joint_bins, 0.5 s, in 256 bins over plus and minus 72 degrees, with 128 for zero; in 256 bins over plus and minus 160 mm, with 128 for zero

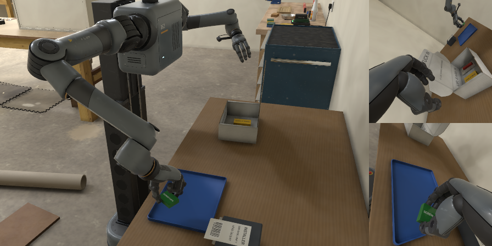R joints -49 83 14 108 125 -44 -82, 313 -463 83, 1 2 -100, 57 82 3, 35, tips 17 16 123, 25 67 124, 6 69 124, -13 42 57. L joints -48 52 48 117 132 -75 -93, 325 435 254, 45 -28 -85, -27 86 -43, 42, tips 17 -17 124, 26 -75 125, 6 -76 125, -15 -76 121. Torso joints 729. Base. Camera 660 -1161 741, -34 82 -47, 93 37 -2

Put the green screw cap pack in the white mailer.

139 146 113 153 119 147 147 55 127 129 128 128 128 128 128 128 128 128 129 127 128 128 129 129 128 128 129 111 128 128 128 128 128 128 128 128 128 128 128 128 126 128 128 128
